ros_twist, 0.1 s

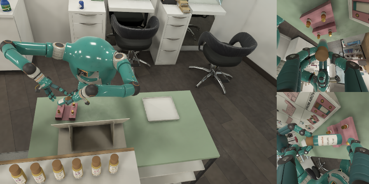R 486 -99 181, 14 70 -70, -17 -68 -71, 126, tips 0 -75 145, 12 74 147, -12 74 147. L 504 -32 184, -19 -68 -71, 96 -28 1, 25, tips 0 20 145, 12 -22 146, -12 -21 146. Base. Camera 1370 344 1265, -69 4 -73, -9 99 13

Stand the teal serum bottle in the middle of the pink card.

right_twist: {linear: {x: 0.010, y: 0.051, z: -0.054}, angular: {x: 0.01, y: 0.03, z: 0.08}}
right_gripper: {position: 0.126}
right_thumb: {thumb_x: 0.000, thumb_y: 0.000, thumb_z: 0.000}
right_index: {index_x: 0.000, index_y: 0.000, index_z: 0.000}
right_middle: {middle_x: 0.000, middle_y: 0.000, middle_z: 0.000}
left_twist: {linear: {x: 0.000, y: 0.000, z: 0.000}, angular: {x: 0.00, y: 0.00, z: 0.00}}
left_gripper: {position: 0.010}
left_thumb: {thumb_x: 0.000, thumb_y: 0.000, thumb_z: 0.000}
left_index: {index_x: 0.000, index_y: 0.000, index_z: 0.000}
left_middle: {middle_x: 0.000, middle_y: 0.000, middle_z: 0.000}
cmd_vel: {linear: {x: 0.000, y: 0.000}, angular: {z: 0.00}}
